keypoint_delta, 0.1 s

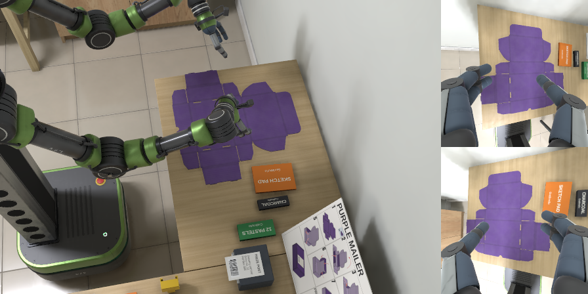R 97 1389 865, 39 86 34, 30 23 -93, 88, tips 0 -53 145, 12 52 147, -12 52 147. L 41 1390 1162, 49 85 -17, 6 -23 -97, 75, tips 0 47 146, 12 -46 147, -12 -46 147. Base. Camera 2434, 2 88 48, 100 -2 0

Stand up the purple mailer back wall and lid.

R500528500499500505502502497t500499500i500500500m500500500 L500528501501500495500502503t500500500i500500500m500500500 B500500500
